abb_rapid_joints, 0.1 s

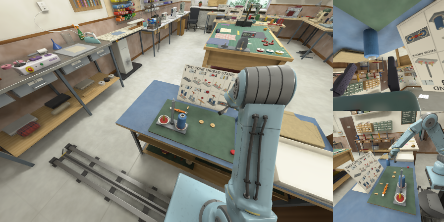R joints -25 35 -24 106 -37 15 63, 655 13 152, 53 -28 -80, 46 89 0, 72. Torso joints 490. Base. Head 23 48. Camera 13 216 676, 62 26 -74, 39 -92 0
MoveAbsJ [-24.9,34.8,-24.0,105.5,-37.3,15.3,63.2], vmax, fine, tool0;
g_MoveTo 72.0;
Set_torso [489.8];
Set_base [0.0,0.0,0.0];
Set_head [23.1,47.7];

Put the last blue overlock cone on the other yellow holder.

MoveAbsJ [-20.7,39.2,-22.5,97.4,-38.1,24.1,66.1], vmax, fine, tool0;
Set_base [-0.1,0.1,0.0];
